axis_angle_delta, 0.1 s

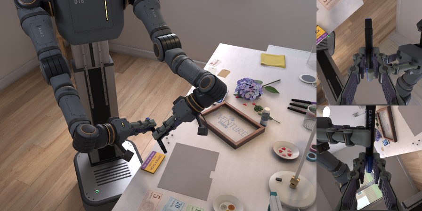R 592 67 315, -27 91 -30, -29 -38 -88, 13. L 632 90 305, -16 -68 -72, 34 -72 61, 13. Camera 1327 -173 990, -74 28 -61, 35 94 -1

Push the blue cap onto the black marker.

right position: -0.1 -0.1 0.0; rotation: 0.15 -0.46 -0.88 0.6; gripper: 0.0
left position: -0.3 -0.1 0.1; rotation: -0.36 0.72 -0.59 0.9; gripper: 0.0
